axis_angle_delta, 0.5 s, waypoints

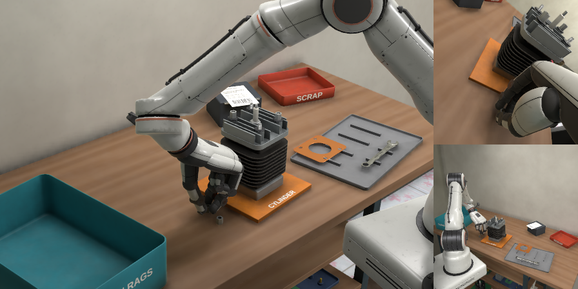R 459 328 32, -1 0 -100, 15 -99 0, 1, tips 22 55 176, 34 78 178, 9 76 177, -14 61 79, -32 60 72. Base. Camera -661 964 904, 75 -44 -49, -49 -87 2

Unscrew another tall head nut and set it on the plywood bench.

position: 0.0 0.0 -1.0; rotation: 0.78 -0.60 -0.18 0.5; gripper: 0.0; thumb: 0.1 0.6 -0.1; index: -0.2 -0.6 -0.2; middle: 0.0 -0.2 -0.1; ring: 0.0 0.0 0.0; little: 0.1 0.0 0.0
base: 0.0 0.0 0.0
